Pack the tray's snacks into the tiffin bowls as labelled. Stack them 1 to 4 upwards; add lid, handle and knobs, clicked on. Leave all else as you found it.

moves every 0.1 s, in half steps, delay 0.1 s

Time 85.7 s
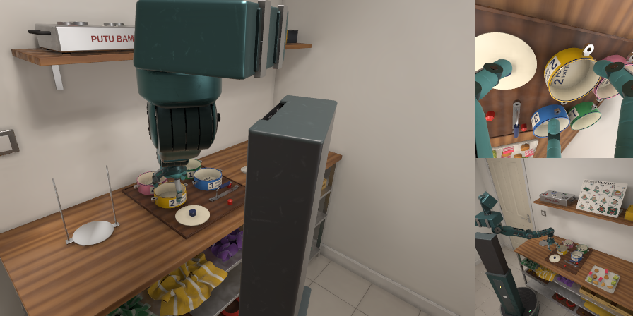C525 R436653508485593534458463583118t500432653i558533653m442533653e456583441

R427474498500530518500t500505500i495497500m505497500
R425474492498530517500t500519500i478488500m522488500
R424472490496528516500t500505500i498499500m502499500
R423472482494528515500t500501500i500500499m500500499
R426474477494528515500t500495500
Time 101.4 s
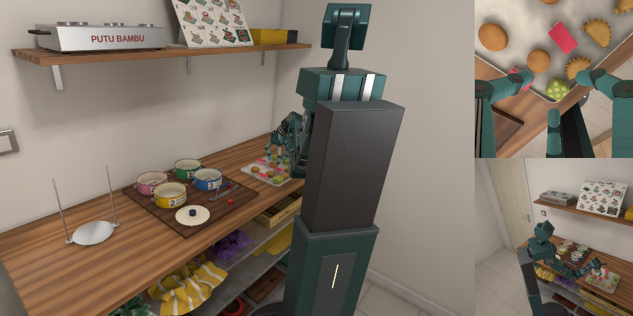C525 R559663600500600500584500445064t500460652i535520652m465520652e573644536

E642489
E631490
E607492
E573494
hold
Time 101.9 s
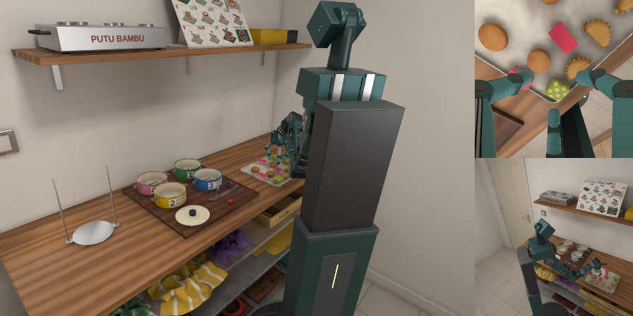C525 R559663600500600500584500445064t500460652i535520652m465520652e573644536

hold
hold
hold
hold
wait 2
R480506509
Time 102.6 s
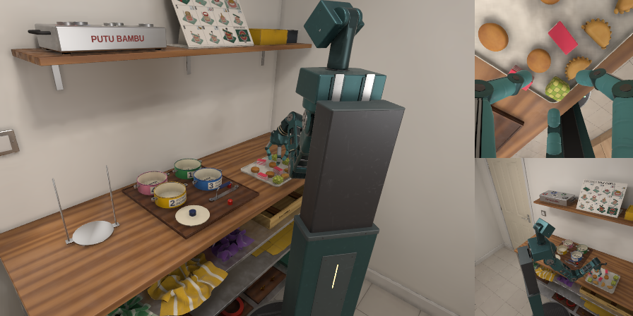C525 R559663600500600500584500445064t500460652i535520652m465520652e573644536

R460516520
R437524532
R422528540
R417530541
R421530539502498501500
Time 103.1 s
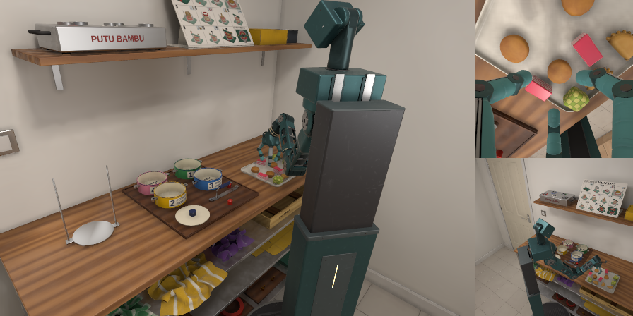C525 R546668606500600499584499445064t500460652i535520652m465520652e567641539

R437524532
R456516523
R477508512
hold
hold
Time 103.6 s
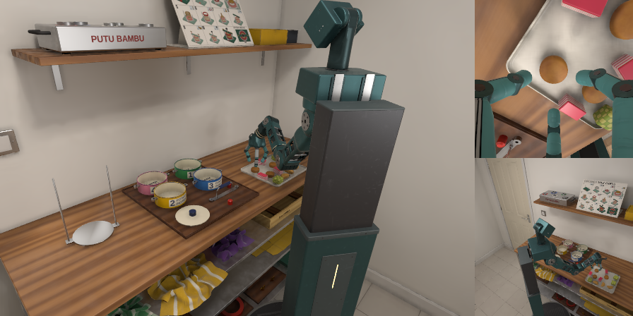C525 R531674613500600500584500446064t500460652i535520652m465520652e560637543

hold
R501516498
R502534497
R500542496
R499542497
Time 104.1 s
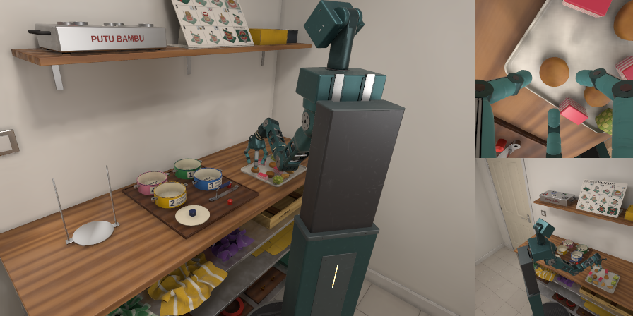C525 R532678613500600500584500446064t500460652i535520652m465520652e560639541

R500538500
R500532500
R500518500
hold
R501500498
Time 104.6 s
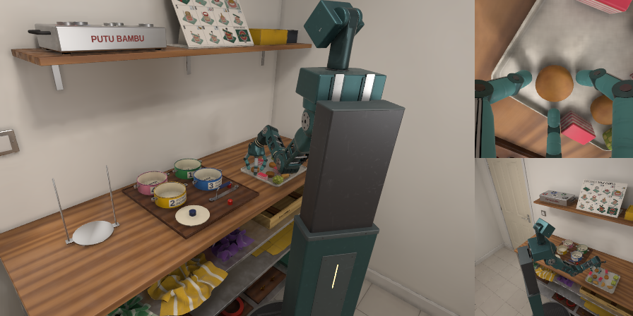C525 R532686613500600500584500446064t500460652i535520652m465520652e560640540

Rt500502500i498499500m502499500
R500500500t500505500i496498500m504498500
hold
Rt500505500i496498500m504498500
Rt500504500i497498500m503498500
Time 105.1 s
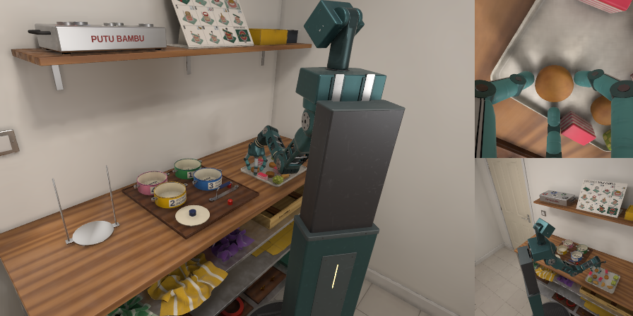C525 R532686613500600500584500446056t500464652i532518652m468518652e560640540

Rt500504500i497498500m503498500
Rt500504500i497498500m503498500
Rt500499500i501500500m503498500
Rt500499500m503498500
Rm503498501
Rm503498500
Rm504498500
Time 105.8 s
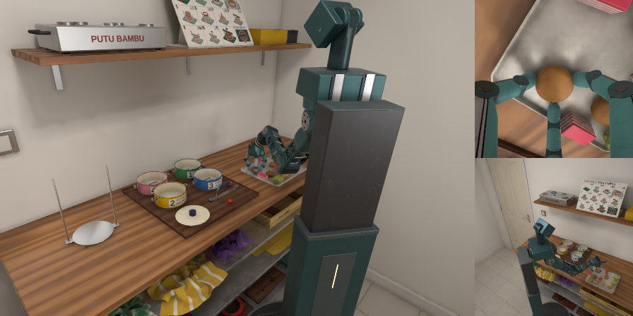C525 R532686613500600500584500446049t500466652i531518652m475515652e560640540

Rm504498500
Rm504498500
Rm504498500
Rm504498500
Rm504498500
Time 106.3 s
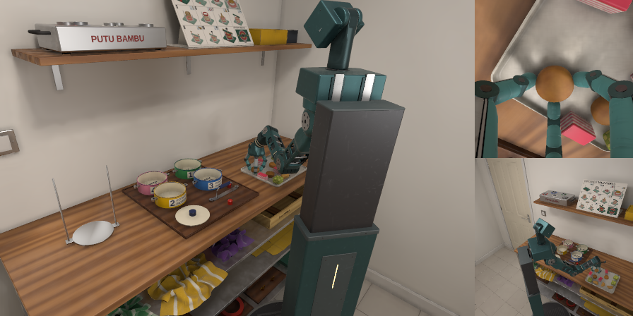C525 R532686613500600500584500446045t500466652i531518652m480512652e560640540

Rm504498500
Rm504498500
Rm504498500
Rm502499500
Rt500504499i496498499m504498498
hold
Ri496497499
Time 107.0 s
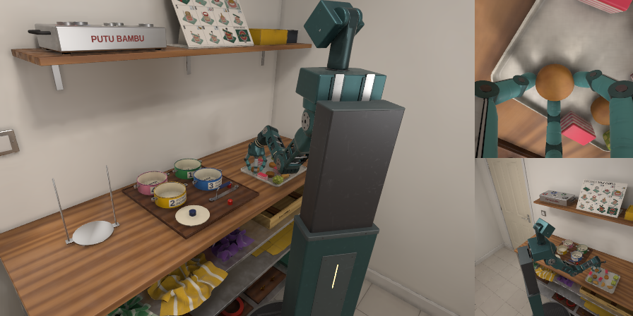C525 R532686613500600500584500446040t500467652i530518652m485509652e560640540

hold
hold
R500474500
R500444500
R495414497500496500500
R484404488502490501500
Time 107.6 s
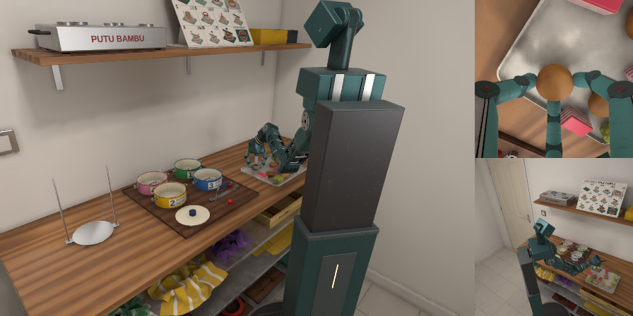C525 R532680613500600500584500446040t500468652i530517652m485509652e560639541

R456422469505480503500
R429454448507470504500
R413478436507468504500
R407490433507468504500
R407496433507468504500
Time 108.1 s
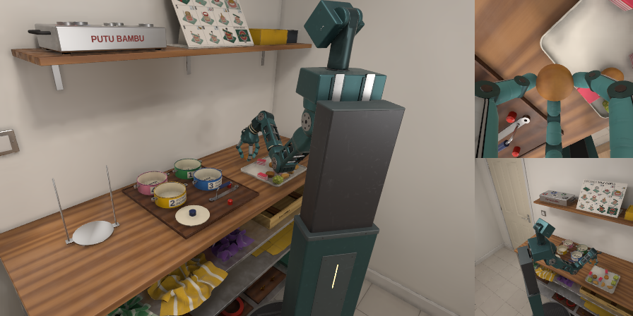C525 R518664603497600505593505464039t500468652i530517652m485509652e554639539

R409498434507470504500
R411498435510470503500
R409500434510470503500
R407500433510468503500
R409498434510468503500
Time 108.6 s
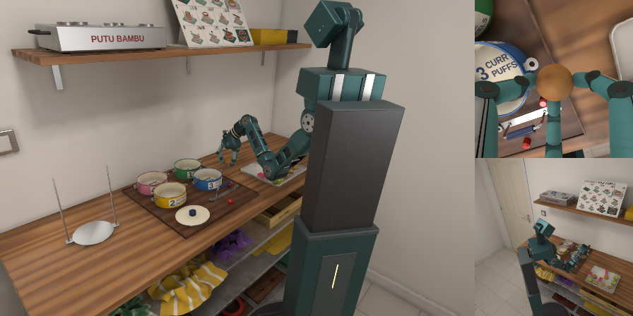C525 R493663585491599512599509492039t500468652i530517652m485509652e545643530

R409500434511470502500
R409500434511470502500
R409500434511468502500
R409502434512468500500
R409504434512470500500
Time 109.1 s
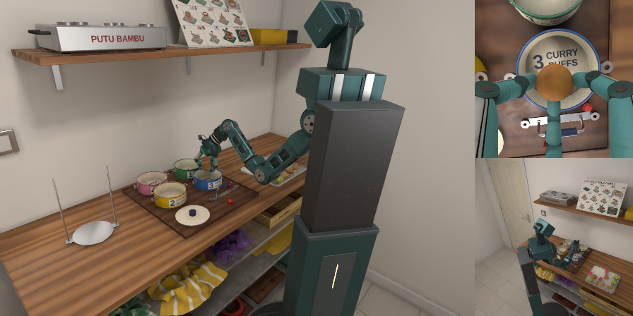C525 R468663568486597518597510523039t500468652i530517652m485509652e534642522

R409504434513470501500
R412506433513470501500
R412506433512470500500
R411508435513470498500
R413508436513470498500
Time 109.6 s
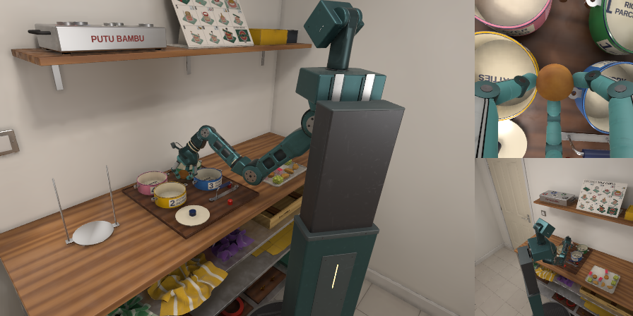C525 R444665550481595525587504550039t500468652i530517652m485509652e522638514

R430506449510476499500
R450504463507482500500
R475502480504490500500
hold
hold
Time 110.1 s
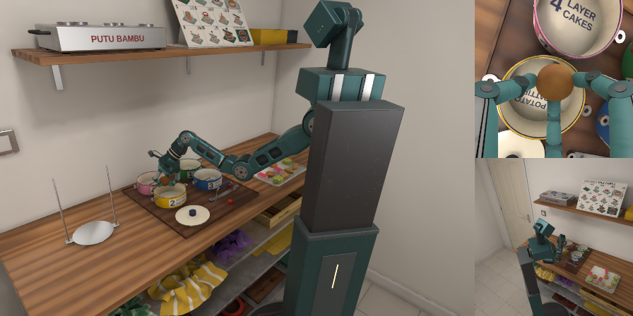C525 R427666538477593529575498566039t500468652i530517652m485509652e512631509

hold
hold
hold
R503508499
R505516499i496499499
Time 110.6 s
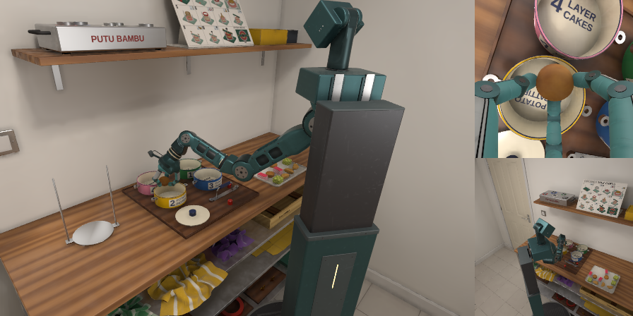C525 R427667538477593529575498566039t500468652i530517652m485509652e513632509

R504532500
R502544501i496499499
R500548500i496499499
R500542500i497499499m502499499
R501524498t500501500i499500500m501500500
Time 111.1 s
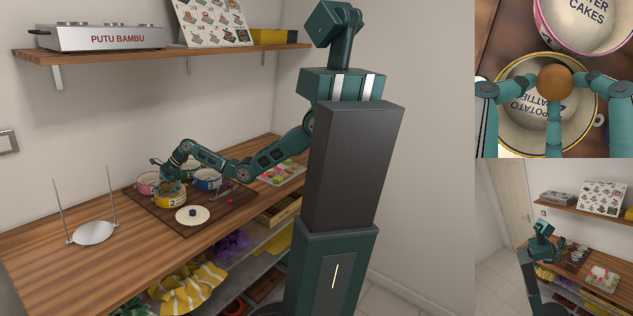C525 R428676538477593529576498565039t500468652i530517652m485509652e515634509

R501508498t500499500i501500500m499500500
Rt500498500i501501500m499501500
R500500500t500498500i502501500m498501500
Rt500498500i502501500m498501500
Rt500499500i501501500m493504500
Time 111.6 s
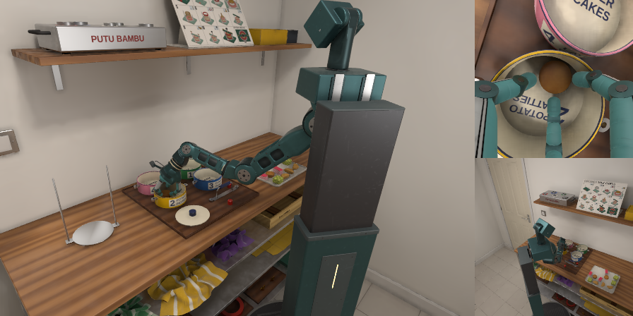C525 R428678538477593529576498566044t500466652i532518652m483510652e515634509

Rt500501500i499500500m488507500
hold
hold
Ri498499500
hold
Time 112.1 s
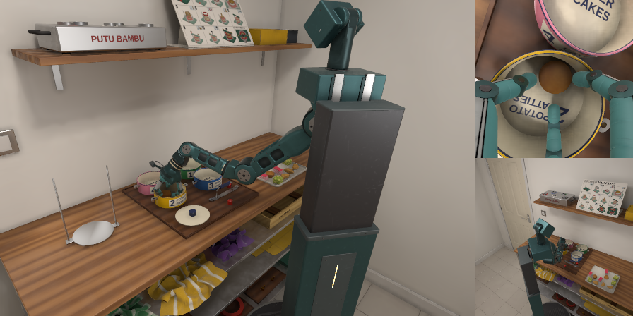C525 R428678538477593529576498566051t500467652i531518652m472516652e515634509

hold
R500474500
R500444500
R502414501500502500500
R510402506497506501500
R536424529493516503500
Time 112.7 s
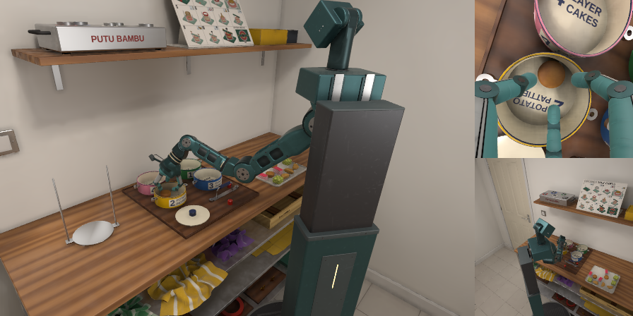C525 R428665538477593529576499565051t500467652i530517652m471517652e513632510

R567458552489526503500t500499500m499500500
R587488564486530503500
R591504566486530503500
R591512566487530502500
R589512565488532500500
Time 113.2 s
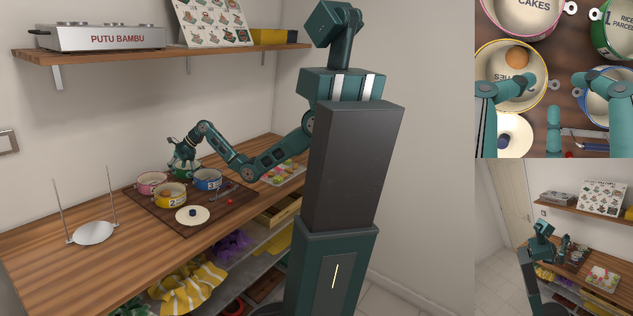C525 R445657550479595525588507547052t500466652i530517652m471517652e522637515

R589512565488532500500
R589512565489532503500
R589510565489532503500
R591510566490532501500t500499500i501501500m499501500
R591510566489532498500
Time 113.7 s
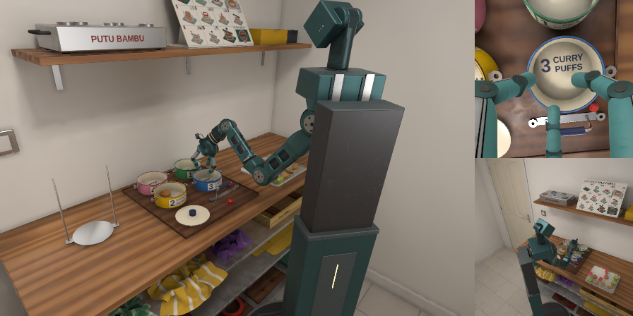C525 R472661570484597519598513515052t500466652i530517652m471517652e538644523

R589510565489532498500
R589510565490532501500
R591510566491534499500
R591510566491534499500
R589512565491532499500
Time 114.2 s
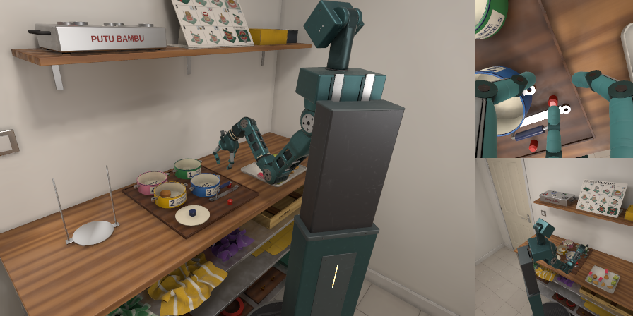C525 R497663587489598513598513484054t500465652i531518652m469518652e549645529

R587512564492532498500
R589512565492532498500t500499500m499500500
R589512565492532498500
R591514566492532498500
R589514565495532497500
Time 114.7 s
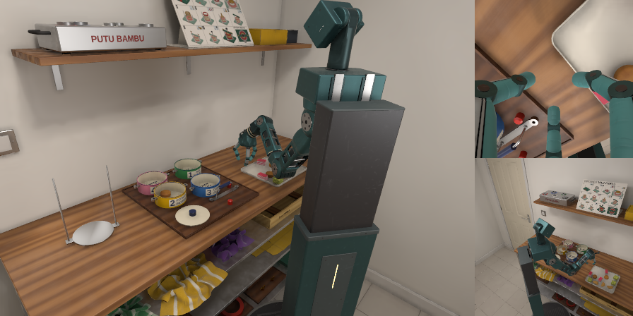C525 R521667605493599507588510454055t500464652i531518652m469518652e558642537

R589514565495532497500
R587516564495532497500
R589516565493532496500
R589516565494532494500
R585514560496532495500
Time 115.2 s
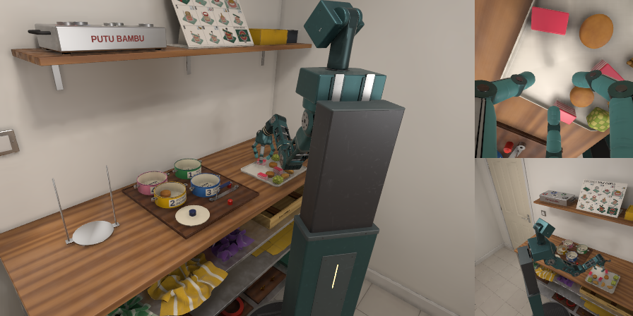C525 R545671622497600502571503430055t500464652i531518652m469518652e567634547

R569510548498526496500
R548506536499518497500
R524504519501510498500
R506502506
hold
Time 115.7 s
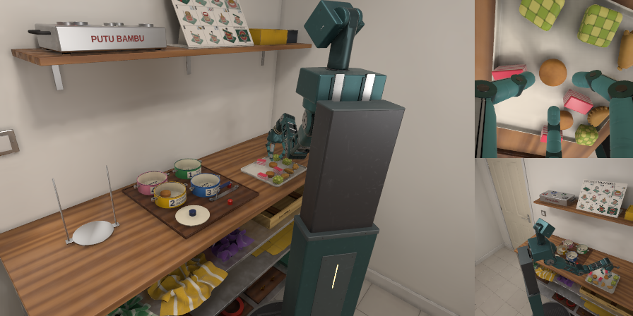C525 R559673632500600500557500418055t500464652i531518652m469518652e571628553

hold
R499516502
R498532503
R498542503
R499542502
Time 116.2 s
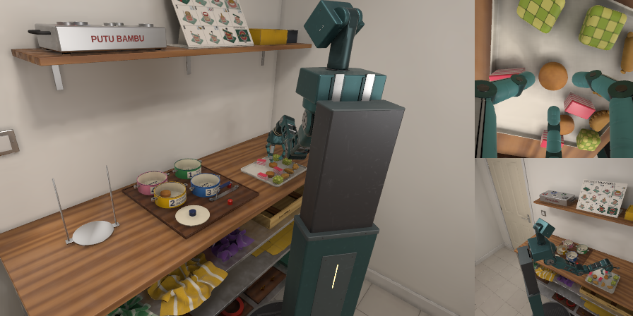C525 R559678633500600500557500418055t500464652i531518652m469518652e570629552

R500540500
R500532500500500500500
R500518500
hold
hold
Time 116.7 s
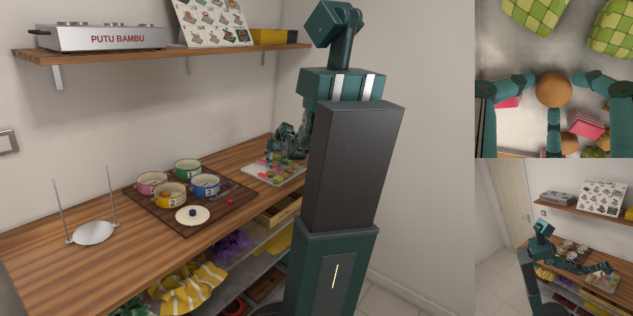C525 R559686633500600500557500418055t500464652i531518652m469518652e570629552

Rt500503500i498499500m502499500
Rt500505500i497498500m504498500
hold
Rt500505500i497498500m504498500
Rt500505500i497498500m504498500
Rt500505500i497498500m504498500
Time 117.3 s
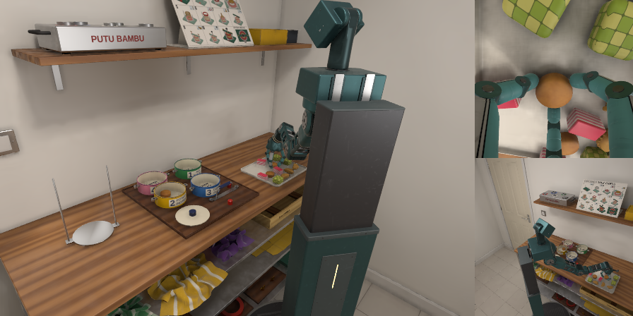C525 R559686633500600500557500418046t500470652i527516652m473516652e570629552

Rt500500501i497498500m504498500
Rt500502499i497498499m504498499
Rt500503498m504498498
hold
Rt500503499
Ri497498499
hold
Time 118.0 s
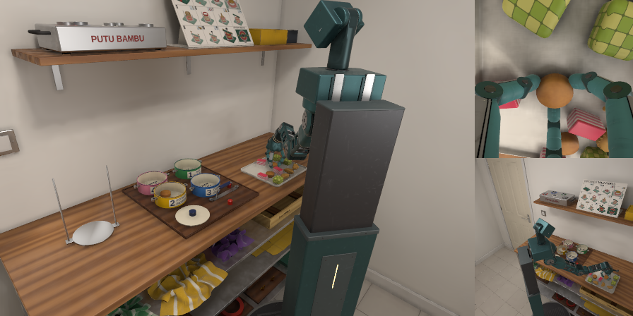C525 R559686633500600500557500418042t500472652i526515652m475515652e570629552

R500494500
R500472500
R500446500
R492418498497496501500
R478406489495492501500
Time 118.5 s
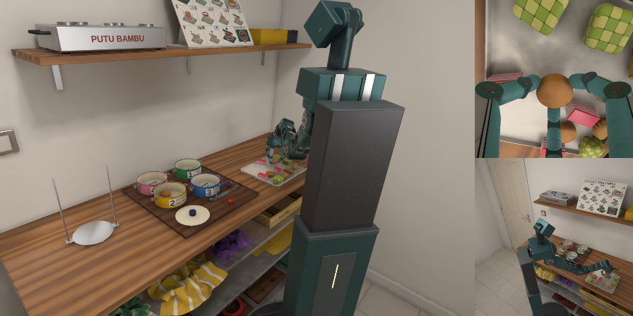C525 R558675632500600500558500419042t500472652i526515652m475515652e570628553

R450424470492488502500
R424456452490484505500
R409478441488482504500
R407488437490480505500
R408494435490480505500
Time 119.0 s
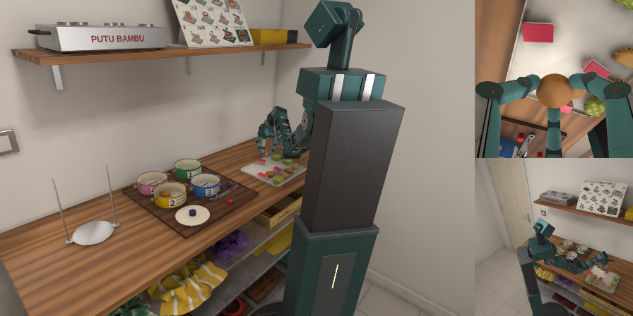C525 R539663620497600492570496428042t500472652i526515652m475515652e562629551

R409496434491482507500
R409496434491482507500
R410500432491482507500
R412500433491482507500
R410500432493482508500
